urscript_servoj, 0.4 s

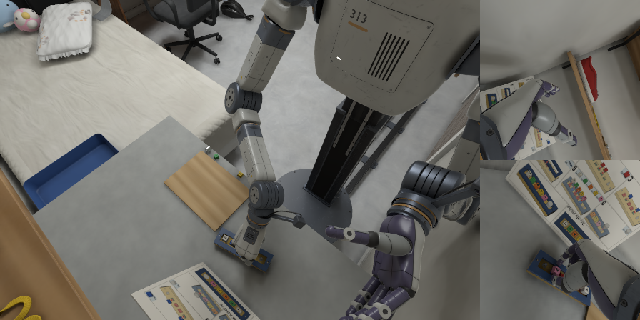R joints 25 12 -59 86 1 -62 46, 509 19 820, 1 0 -100, 96 26 1, 13, tips 15 28 124, 16 67 125, 7 45 69, -10 41 62, -22 40 56. L joints 3 19 -9 142 -7 -57 131, 526 191 1257, 79 -59 14, -61 -75 26, 96, tips 15 12 123, 21 -106 124, 4 -106 125, -13 -107 122, -28 -104 102. Torso joints 837. Base. Camera 652 135 1642, -37 -38 -85, -68 73 -3
servoj([0.4285, 0.2104, -1.0228, 1.4969, 0.0160, -1.0741, 0.8098]) # right
rq_move(221) # right
set_thumb([0.015, 0.028, 0.124]) # right
set_index([0.016, 0.067, 0.125]) # right
set_middle([0.007, 0.045, 0.069]) # right
set_ring([-0.010, 0.041, 0.062]) # right
set_little([-0.022, 0.040, 0.056]) # right
servoj([0.0560, 0.3311, -0.1540, 2.4730, -0.1184, -0.9955, 2.2777]) # left
rq_move(0) # left
set_thumb([0.015, 0.012, 0.123]) # left
set_index([0.021, -0.106, 0.124]) # left
set_middle([0.004, -0.106, 0.125]) # left
set_ring([-0.013, -0.107, 0.122]) # left
set_little([-0.028, -0.104, 0.102]) # left
set_torso([0.837])
set_base([0.000, 0.000, 0.0000])

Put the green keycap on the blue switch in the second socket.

servoj([0.4463, 0.2333, -1.0215, 1.5886, 0.0348, -1.1625, 0.8240]) # right
rq_move(223) # right
set_index([0.015, 0.067, 0.125]) # right
set_middle([0.007, 0.043, 0.074]) # right
set_ring([-0.010, 0.040, 0.066]) # right
set_little([-0.021, 0.038, 0.060]) # right
servoj([0.0538, 0.3311, -0.1538, 2.4732, -0.1193, -0.9936, 2.2780]) # left
